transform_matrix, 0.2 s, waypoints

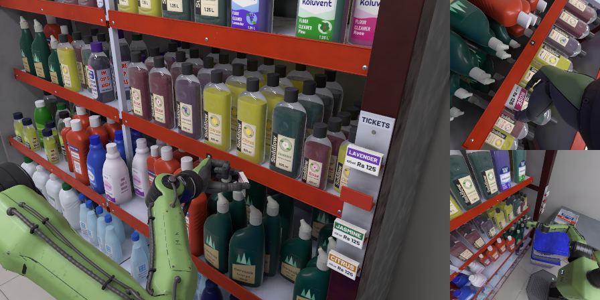R 520 -387 47, 67 -73 -15, 73 68 -6, 37, tips 15 12 124, 15 82 125, 7 45 63, -10 42 56. Base. Camera -183 -736 534, 78 43 -46, 49 -87 0
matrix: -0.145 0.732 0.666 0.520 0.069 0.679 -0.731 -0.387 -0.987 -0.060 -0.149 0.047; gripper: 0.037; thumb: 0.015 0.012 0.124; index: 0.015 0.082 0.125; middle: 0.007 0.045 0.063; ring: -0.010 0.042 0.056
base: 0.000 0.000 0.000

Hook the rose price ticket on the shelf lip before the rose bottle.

matrix: -0.148 0.732 0.665 0.521 0.070 0.678 -0.731 -0.386 -0.987 -0.062 -0.152 0.048; gripper: 0.021; thumb: 0.015 0.024 0.123; index: 0.016 0.070 0.124
base: 0.000 0.000 0.102
